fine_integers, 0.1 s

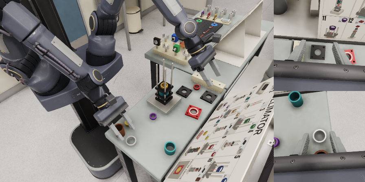R 515 -57 63, 63 5 -77, 9 -100 0, 47. L 607 333 116, 65 7 -76, 10 -99 0, 61. Base. Camera 834 -220 630, -56 41 -72, 67 74 -9
51473,-5667,6279,-29305,-1258,-10438,4701,60710,33296,11645,-29059,-1519,-10813,6121,0,0,0

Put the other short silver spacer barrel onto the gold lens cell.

51470,-5681,6004,-29307,-1257,-10440,4701,60688,33286,11612,-29043,-1483,-10821,6122,-11,10,-3
